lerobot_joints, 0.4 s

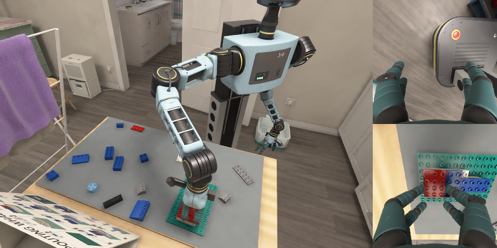R joints 99 79 -114 81 -86 75 45, 445 -526 891, 0 0 -100, -72 70 0, 38, tips 18 -28 131, 19 27 131, -19 25 131, -19 -25 131. L joints -35 -7 24 70 -154 42 -134, 59 267 469, 0 -17 -98, 0 -98 17, 112, tips 19 66 131, 19 -66 131, -19 -66 131, -19 66 131. Torso joints 699. Base. Camera 722 -704 1499, -70 35 -62, 43 90 3
{"right_j1.pos": 98.8, "right_j2.pos": 79.0, "right_j3.pos": -113.9, "right_j4.pos": 80.7, "right_j5.pos": -85.9, "right_j6.pos": 75.1, "right_j7.pos": 44.9, "right_grip.pos": 34, "right_thumb_x.pos": 18.5, "right_thumb_y.pos": -27.6, "right_thumb_z.pos": 130.9, "right_index_x.pos": 18.6, "right_index_y.pos": 27.1, "right_index_z.pos": 131.2, "right_middle_x.pos": -18.6, "right_middle_y.pos": 25.1, "right_middle_z.pos": 131.0, "right_ring_x.pos": -18.6, "right_ring_y.pos": -25.0, "right_ring_z.pos": 130.9, "left_j1.pos": -34.8, "left_j2.pos": -7.2, "left_j3.pos": 23.9, "left_j4.pos": 69.7, "left_j5.pos": -154.1, "left_j6.pos": 42.3, "left_j7.pos": -134.3, "left_grip.pos": 100, "left_thumb_x.pos": 18.6, "left_thumb_y.pos": 66.1, "left_thumb_z.pos": 131.1, "left_index_x.pos": 18.6, "left_index_y.pos": -66.1, "left_index_z.pos": 131.1, "left_middle_x.pos": -18.6, "left_middle_y.pos": -66.1, "left_middle_z.pos": 131.1, "left_ring_x.pos": -18.6, "left_ring_y.pos": 66.1, "left_ring_z.pos": 131.1, "t1.pos": 699.1, "forward.pos": 0.0, "left.pos": 0.0, "turn_left.pos": 0.0}

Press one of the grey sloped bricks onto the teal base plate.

{"right_j1.pos": 99.5, "right_j2.pos": 82.5, "right_j3.pos": -109.5, "right_j4.pos": 89.7, "right_j5.pos": -84.9, "right_j6.pos": 79.6, "right_j7.pos": 4.2, "right_grip.pos": 34, "right_thumb_x.pos": 18.5, "right_thumb_y.pos": -28.1, "right_thumb_z.pos": 130.8, "right_index_x.pos": 18.6, "right_index_y.pos": 27.3, "right_index_z.pos": 131.1, "right_middle_x.pos": -18.6, "right_middle_y.pos": 27.3, "right_middle_z.pos": 130.9, "right_ring_x.pos": -18.6, "right_ring_y.pos": -27.3, "right_ring_z.pos": 130.8, "left_j1.pos": -34.7, "left_j2.pos": -7.2, "left_j3.pos": 23.9, "left_j4.pos": 69.5, "left_j5.pos": -154.1, "left_j6.pos": 42.2, "left_j7.pos": -134.3, "left_grip.pos": 100, "left_thumb_x.pos": 18.6, "left_thumb_y.pos": 66.1, "left_thumb_z.pos": 131.0, "left_index_x.pos": 18.6, "left_index_y.pos": -66.1, "left_index_z.pos": 131.0, "left_middle_x.pos": -18.6, "left_middle_y.pos": -66.1, "left_middle_z.pos": 131.0, "left_ring_x.pos": -18.6, "left_ring_y.pos": 66.1, "left_ring_z.pos": 131.0, "t1.pos": 699.3, "forward.pos": -0.1, "left.pos": -0.1, "turn_left.pos": 0.0}
